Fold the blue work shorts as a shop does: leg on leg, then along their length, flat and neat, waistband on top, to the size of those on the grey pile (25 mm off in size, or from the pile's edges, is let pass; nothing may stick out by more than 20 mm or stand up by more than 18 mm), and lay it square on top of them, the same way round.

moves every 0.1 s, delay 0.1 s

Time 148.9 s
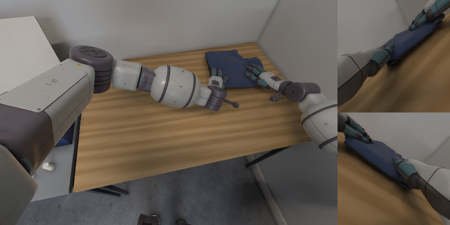C559 R620665391492595530478469592035t572628591i537677620m506689626e646610238 L563668383507595531480531407034t572372592i538323620m507311626e444584338 E510558

R505478489m500501500 L500478489i500499499m500499500e496490503
R509487481i500501499 L499488480e497497501
R511493475 L500494473e498501500
R512502474 L500503473e500506498
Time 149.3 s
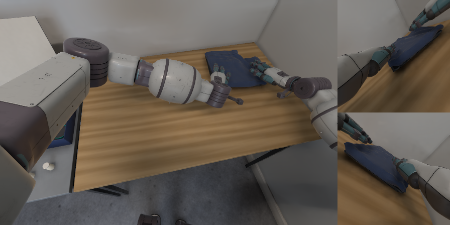C559 R623658386493595530478469593035t572628591i538677620m506690626e651605231 L563660378507595531480531407036t572372592i538323620m507310626e442582339 E510558

R509509480m500500499 L500509479e502508497
R505515489 L501516489e504510496
R501523495m500500499 L502524495e506513495
R499523499 L503524500e507512495
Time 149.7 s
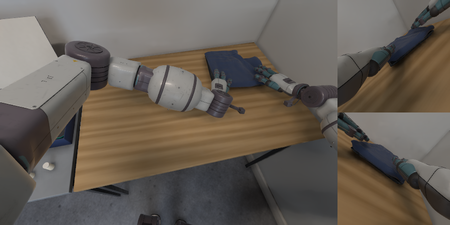C559 R626662379493595530478469592035t572628591i538677619m506690625e652605226 L563665371507595531479531407036t572372592i538323620m507310626e444586338 E510558

R498518500 L503518501e506509496
R499511500 L502512500e504506498
R499508499m500500501 L501509499
R499506499 L501505500i500501500
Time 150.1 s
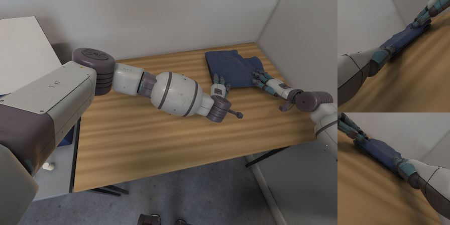C559 R626668379492595530478469592036t572628591i538678619m506690625e651607226 L564671370507595531480531407036t572372592i538322619m507310625e445589337 E510558

Lm499501500
Rm500498502
Ri499499501
Ri499499502m500498502 L500501500i500502502m500501501
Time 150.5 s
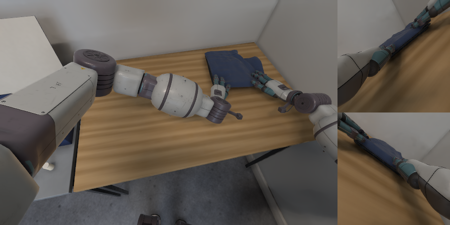C559 R625669378492595531478468592036t572628591i538678618m506691625e651607226 L564672370507595531480532407036t572372592i537322618m506310625e446589337 E510558

hold
R500501501m501498502 Li500502503
hold
Ri501500500m501498502 Lm501501501
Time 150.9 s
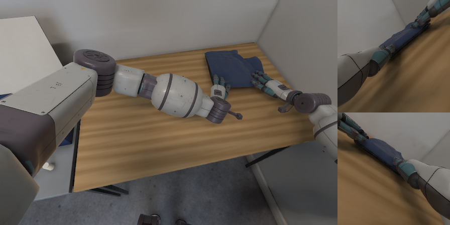C559 R625669379492595531478468592036t572628591i537678619m506690625e651607226 L564672370507595531480532407035t572372592i537322618m506310625e446590337 E510558

Ri501500499
hold
R500498500i500498500m500498502 L500498500
R500494500i500498501 L500494500
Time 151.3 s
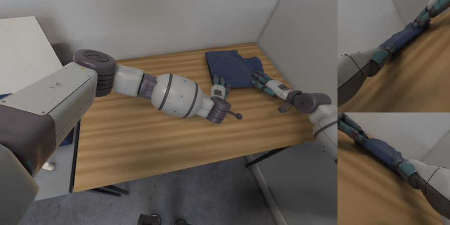C559 R625669379492595531478468592035t572628591i538678619m507689626e651607226 L564672370507595531480532407035t572372592i537323619m506311626e446589337 E510558

R500485500 L501485501
R500477501i500499501 L501476501e497486505
R502473497i500500501m500501500 L500473496m500499500e497485506
R504478489m500502499 L499478489i500499499e497489504
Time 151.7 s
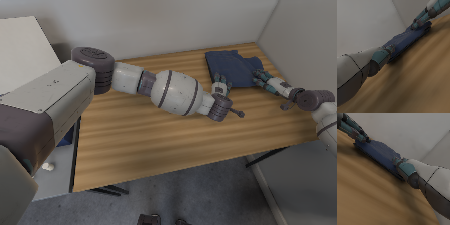C559 R625662379492595530478469592033t572628591i538676620m506688627e653604225 L564665370507595531479531407034t572372592i537324621m507311626e444585338 E510558

R506488480i500501500m500501499 L498488481e498498501
R508493475i500501499 L499494476e500502499
R508501475 L499502475e501506498
R507509480 L499509481e502508497
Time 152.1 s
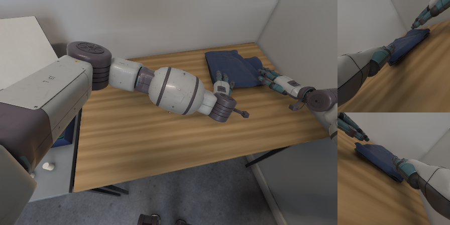C559 R628658370493595530478469593035t572628591i538677620m506689626e657598217 L564660362507595530480531407035t572372592i537323620m507310626e444586338 E510558

R503516489 L500517490e504510496
R500522497 L502523498e505512495
R499523501 L503524502e506512495
R498519502 L504519502e505509496
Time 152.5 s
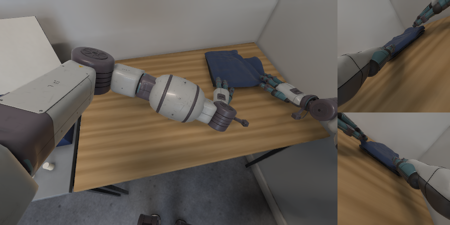C559 R629664366492595530478469593035t572628591i538677619m506689626e657600215 L564667359506595530480531407035t572372592i537323620m507310626e446590336 E510558

R499511501 L503512502e504505497
R499507500 L502508501
R500504500 L500505501m500501500
L500503500
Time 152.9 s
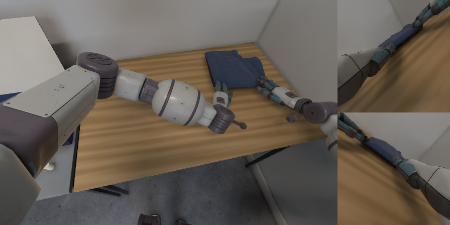C559 R629669367492595530478469592035t572628591i538677619m506689626e656601216 L565672360507595531480531407036t572372592i537323620m506310625e447592336 E510558

R500502501
hold
Li500500499
Lm500501502
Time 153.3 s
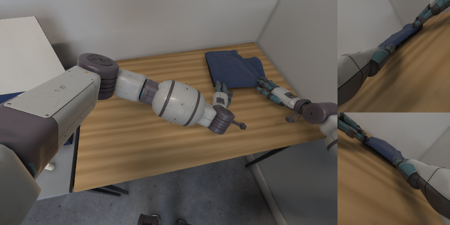C559 R629669367492595530478469592035t572628591i538677619m506690626e655602216 L565672360507595531480532407035t572372592i537323620m506310624e447592335 E510558

R500498500i500500501 L500498500i501500499
R500493500 L500493500m500502502
R500485500 L500485501i500500501m500502502
R500476501 L500476501e497487506
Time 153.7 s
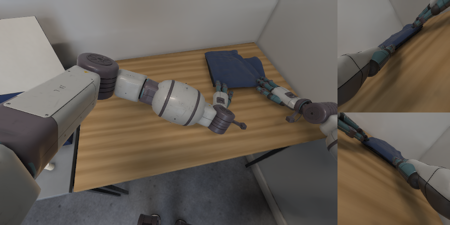C559 R629668367492595530478469593035t572628591i538678619m506690626e656600216 L565670359507595531480531407035t572372592i538323619m506311626e446591336 E510558

R500476501i500500499 L504473500e501485507
R500484500 L510477499m500499499e508488505
R499492500i500500499 L518488497e516496502
R500494501 L524494498e522500500
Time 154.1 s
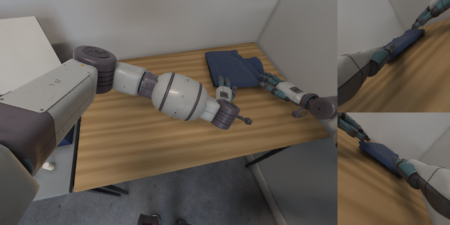C559 R629660367493595530478469593035t572628591i538677619m506689626e658598215 L568661359507595530480531407035t572372592i538323620m506311626e449587338 E510558

R500493502499500500500 L523502498e522504498
R500492502 L518508499e518506497
R499490503 L510515500e511508496
R499489503 L503520503e505509495
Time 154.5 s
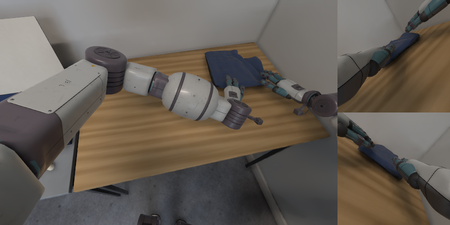C559 R628657367493595529478470593035t572628591i538677619m506689626e658596216 L576662358506595530479531407035t572372592i538323620m506311626e456589337 E510558

R500488505 L500520505e501509495
R500488505499500500500 L499517504e500507496
R499489506 L500512503
R499487507 L500508502
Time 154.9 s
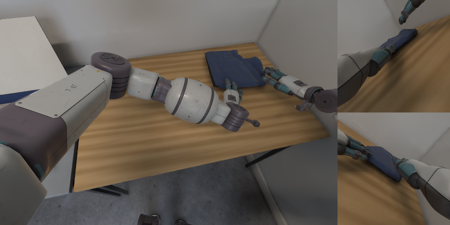C559 R628652369493596529478471593035t572628591i538677619m506689626e659595218 L576670360506595530479531407035t572372592i538323620m506310626e457592335 E510558

R499488508 L499506501
R499486509
R499487510499500500500
R499488511 Lm500501502
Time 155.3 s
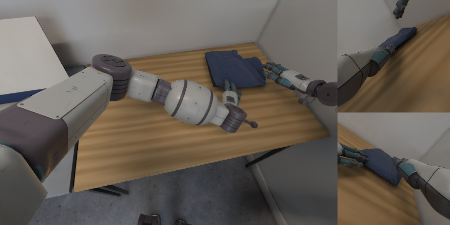C559 R628647373493596528478471593035t572628591i538677619m506689626e658595221 L576672361507595531479532407036t572372592i538323620m506310625e457593335 E510558

R499489511
R499489510
R500490508 Lm500502502
hold
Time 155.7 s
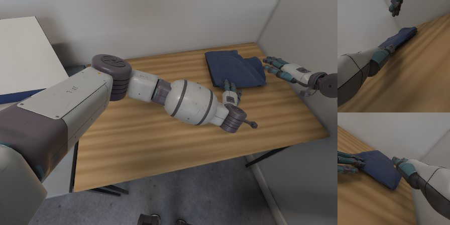C559 R628642376493596528478471593035t572628591i538677619m506689626e658596225 L576672361507595531479532407036t572372592i538323620m507309625e457593335 E510558

Lm499502502
R500501500
hold
R500498502 L500498500
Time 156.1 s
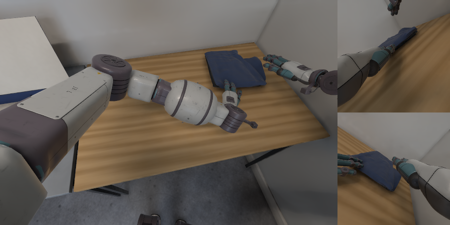C559 R628641377493596528478471593035t572628591i538677619m506689626e658596226 L576672361507595531479532407035t572372592i538323620m506310626e457593335 E510558

R499495506499500500500 L500493500
R499492508 L500486501
R499493508 L500479501e498488506
R500494506 L500478500499501500500m500500499e497486507
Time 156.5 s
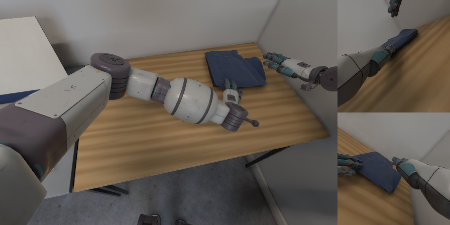C559 R627639379493596527478472594035t572628591i538677619m506689626e657596228 L576668361507595531479531407035t572372592i538323620m506311627e457592335 E510558

R500497503 L500483500500502500500m500499499
L499490500500504500500
L498491499501505500500
L496490500501505499500
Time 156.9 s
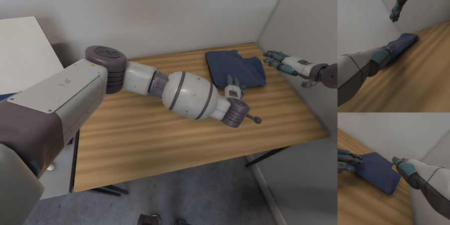C559 R627638381493596527478472594035t572628591i538677619m506689626e657596229 L576661361508595531475532409035t572372592i538323620m506310626e454586338 E510558

L494491499500506499500
L492491500500506499500
L490490501501506499500e482487505
L489490500501507499500
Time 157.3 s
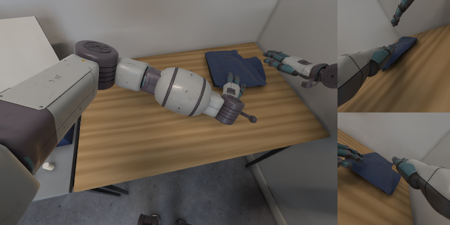C559 R627638381493596527478472594035t572628591i538677619m506689626e657596229 L573657360511595531469533411035t572372592i538323620m506310626e449584339 E510558

L486490501501508500500
L483492501500508500500
L480492502500508499500
L478492503501508499500e467486501
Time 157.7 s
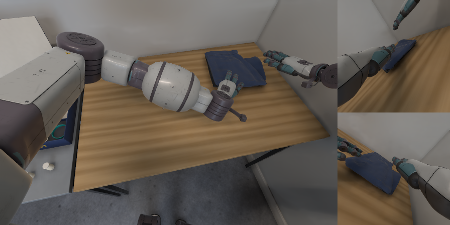C559 R627638381493596527478472594035t572628591i538677619m506689626e657596229 L567653361515594531459534415035t572372592i538323620m506310626e440579340 E510558

L476493505501508499500e466484500
L474493507501509499500e463484498
L472495509500509499500e460485496
L470496511500509499500e460486494
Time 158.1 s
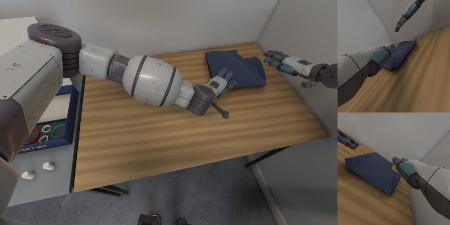C559 R627638381493596527478472594035t572628591i538677619m506689626e657596229 L558651363520593530449536422035t572372592i538323620m506310626e426573340 E510558

L469496513500509499500e460486493
Re502497501 L469497516501509499500e461486491
L469499518501508499500e463487490
L469499522501508498500e465486489
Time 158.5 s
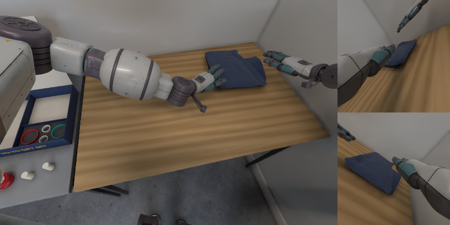C559 R627638381493596527478472594035t572628591i538677619m506689626e657595229 L544649370525592529439538430035t572372592i538323620m506310626e406566336 E510558

L468501524500508499500
L469503527500508499500
L471502529501508499500
L473503530501508499500
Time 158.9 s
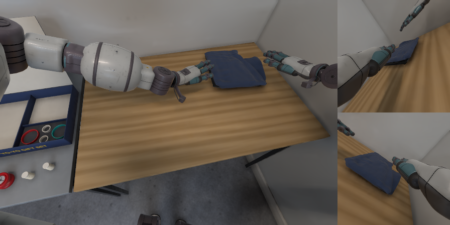C559 R627638381493596527478472594035t572628591i538677619m506689626e657595229 L533650379529592527433540437035t572372592i538323620m506310626e397562333 E510558

L475502532500507499500e486492494
L476503533500507499500e490494496
L478504534501506499500e493498497
L480505533500505499500e496502497
